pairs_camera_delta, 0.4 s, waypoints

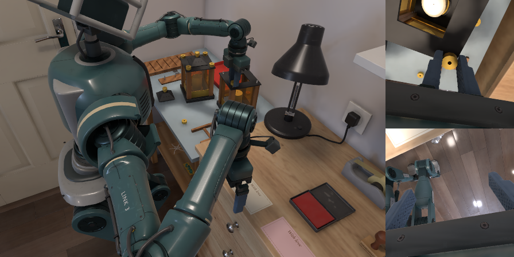R 83 138 693, 0 75 66, 30 63 -72, 110. L 160 -183 1143, 0 75 67, 46 59 -66, 22. Base. Camera 1597, 0 -75 -67

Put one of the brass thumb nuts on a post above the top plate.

R: position x=+0 y=+0 z=+0 | L: position x=+0 y=+7 z=+7 grip=-8
